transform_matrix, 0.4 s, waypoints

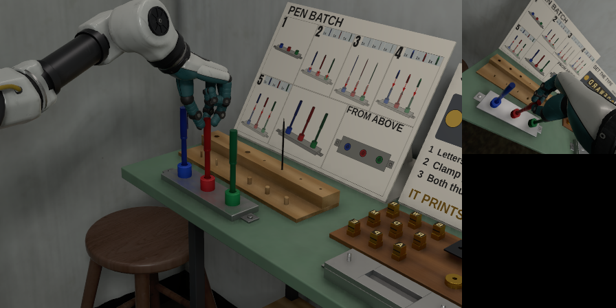R 469 -408 144, 10 -5 -99, 95 -28 11, 5, tips 15 36 125, 24 53 125, 7 58 126, -10 41 61, -21 41 55. Base. Camera -444 -1088 579, 75 52 -40, 57 -82 0
matrix: 0.281 0.955 0.098 0.469 0.959 -0.277 -0.054 -0.408 -0.025 0.109 -0.994 0.144; gripper: 0.005; thumb: 0.015 0.036 0.125; index: 0.024 0.053 0.125; middle: 0.007 0.058 0.126; ring: -0.010 0.041 0.061; little: -0.021 0.041 0.055
base: 0.000 0.000 0.000

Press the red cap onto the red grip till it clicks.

matrix: 0.281 0.955 0.097 0.468 0.959 -0.277 -0.054 -0.408 -0.025 0.109 -0.994 0.142; gripper: 0.000; thumb: 0.015 0.041 0.123; index: 0.024 0.052 0.126; middle: 0.006 0.055 0.124; ring: -0.010 0.041 0.060
base: 0.000 0.000 -0.001
